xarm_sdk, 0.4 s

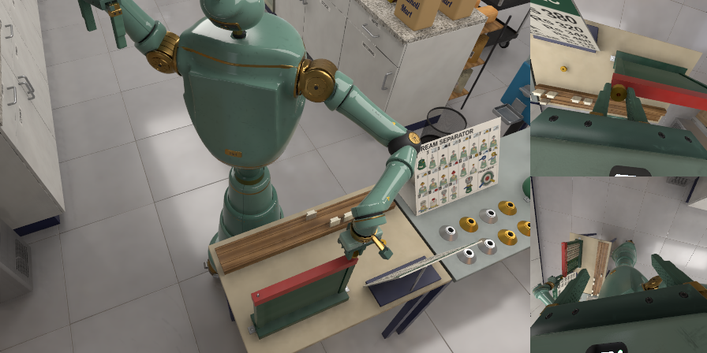R 284 -221 860, 15 -1 -99, -42 -91 -5, 110. L 371 451 313, 0 0 -100, 64 -77 0, 26. Base. Camera 944 350 1364, -58 -17 -79, -28 96 0
right.set_servo_cartesian([283.8, -221.0, 860.5, -176.8, -7.8, -25.4])
right.set_gripper_position(850)
left.set_servo_cartesian([371.2, 451.0, 313.2, -179.9, -0.2, 39.6])
left.set_gripper_position(204)
base.move(0.0, 0.0, 0.0)

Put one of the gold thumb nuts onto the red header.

right.set_servo_cartesian([284.0, -220.9, 860.5, -176.8, -7.8, -25.4])
left.set_servo_cartesian([371.6, 449.9, 306.9, -179.9, -0.3, 39.6])
left.set_gripper_position(118)
